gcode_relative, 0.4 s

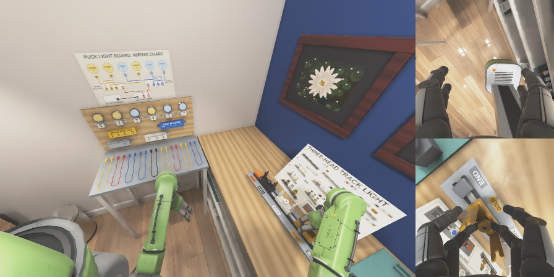R 438 -375 93, 0 0 -100, 0 100 0, 74, tips 18 -48 147, 18 41 148, -18 18 147, -18 -20 148. L 390 243 78, 0 0 -100, 0 -100 0, 126, tips 18 74 147, 18 -74 147, -18 -74 147, -18 74 147. Base. Camera 116 18 794, 77 17 -62, 22 -98 0

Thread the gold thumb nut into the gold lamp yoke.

T1 G91 G1 X1.0 Y5.2 Z-0.1 A-0.2 B-0.1 C-16.6 S73.4
